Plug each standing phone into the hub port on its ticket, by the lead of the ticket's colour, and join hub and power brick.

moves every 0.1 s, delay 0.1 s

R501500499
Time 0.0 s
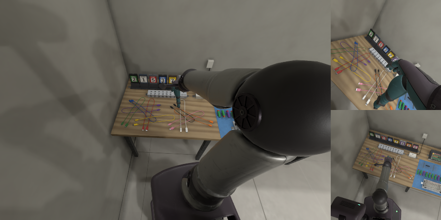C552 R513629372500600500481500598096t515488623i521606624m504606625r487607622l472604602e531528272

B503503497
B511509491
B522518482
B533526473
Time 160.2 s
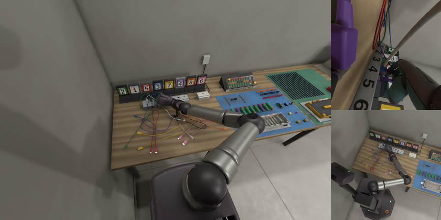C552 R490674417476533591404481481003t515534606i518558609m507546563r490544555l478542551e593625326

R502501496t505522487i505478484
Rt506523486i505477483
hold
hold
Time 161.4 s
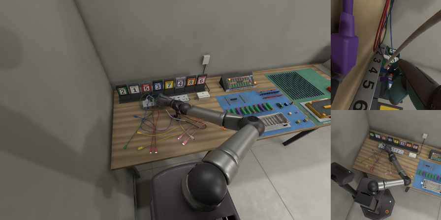C552 R490675416477533592403485481002t513534606i519558609m507546563r490544555l478542551e594628325

hold
hold
R499501499497500501500
R500501500494500502500
R500501501493501503500
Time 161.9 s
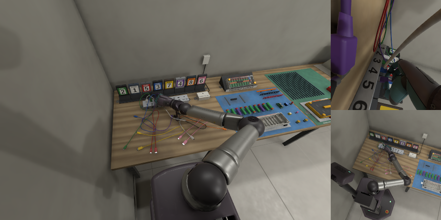C552 R490675417477534591403484481002t513534606i519558609m507546563r490544555l478542551e594628325

R500502501493502503500
R501502501494501503500
R501503500496499502500
R501503500498496501500
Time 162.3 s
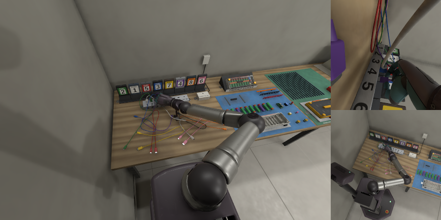C552 R490675417476539589404479483002t513535606i519558609m507546563r490544555l478542551e593622327

R501503499499494501500
R501503499499494500500
hold
hold
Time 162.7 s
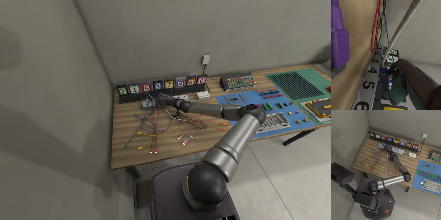C552 R490675417471540587405478478002t513535606i518558609m507546563r490544555l478542551e590614331

R500502498
hold
hold
R500502499499500499500
R500502500497501499500
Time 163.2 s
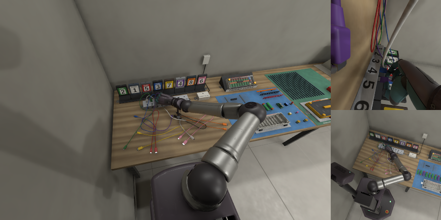C552 R490675417470540587405478477002t513535606i518558609m507546563r490544555l478542551e589611332

R500503501496503499500
R499504501496506499500
R499504500498507499500
R500505499499506499500
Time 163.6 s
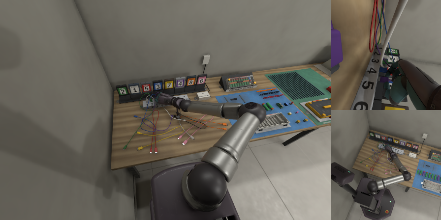C552 R490675418474543586404478482002t513535606i518558609m507546563r490544555l478542551e590615331

R500506499499501499500
R500505499499497499500
R500505499499496499500
hold
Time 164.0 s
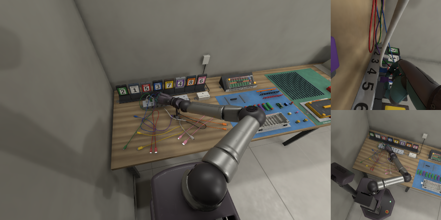C552 R489675418474544586404478483002t513535606i518558609m507546563r490544555l478542551e590616330

hold
R500505499500499499500
hold
hold
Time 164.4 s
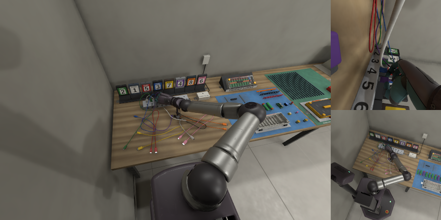C552 R489675418472544586404477481002t513535606i518558609m507546563r490544555l478542551e589612332

hold
R501505499501498501500
R501506499501496502500
R501506499501494504500
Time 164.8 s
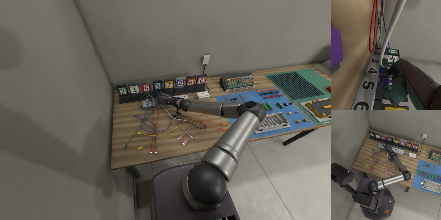C552 R489675418471543585405477479002t513535606i518558609m507546563r490544555l478542551e588611332

R502507498501493504500
hold
R501508498
hold
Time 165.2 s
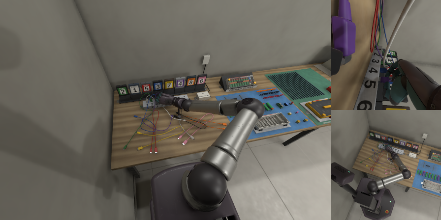C552 R489676418463540584408473473002t512535605i518558609m507546563r490544555l478542551e586607335

hold
hold
R501508498500502500500
R501508498500503501500
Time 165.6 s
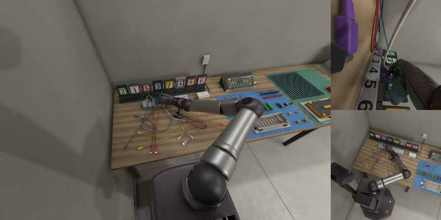C552 R489676418463540584408473473002t512535605i518558609m507546563r490544555l478542551e585607335

R501509498501502501500
R501510498501500500500
R501511499
R501511499500500499500
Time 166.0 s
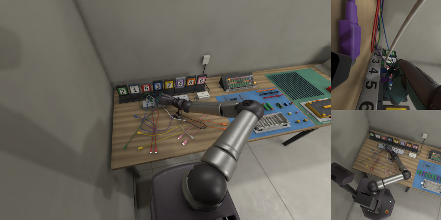C552 R490676418464539585408471474001t511536605i518558609m507546563r490544555l478542551e587610334

hold
hold
hold
R501510499499501499500
R501508499
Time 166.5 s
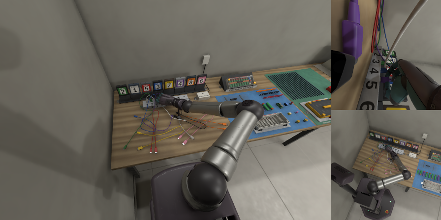C552 R490676418464538585408471474001t511536605i518558609m507546563r490544555l478542551e586610334

R501507499498502498500
R501506499497502498500
R501505499494502497500
R501505499491502497500
